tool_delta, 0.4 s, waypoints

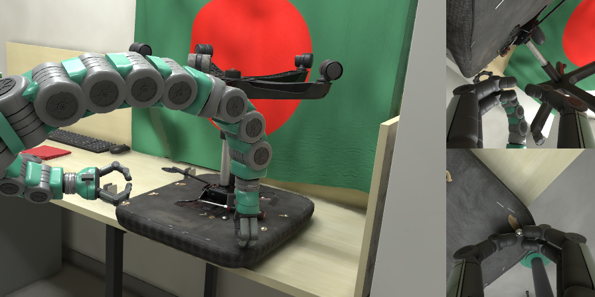R 85 523 1107, 0 100 0, 23 0 -97, 5, tips 0 -13 127, 12 10 129, -12 8 129. L -223 439 1271, 98 -1 22, -16 -70 70, 11, tips 0 15 130, 12 -13 131, -12 -14 131. Camera 591, 2 25 97, 100 -7 0

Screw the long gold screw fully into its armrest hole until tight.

R503505501500500389506t500498501i500503501m500506501 L500500500500500500499t500500500i500500500m500500500
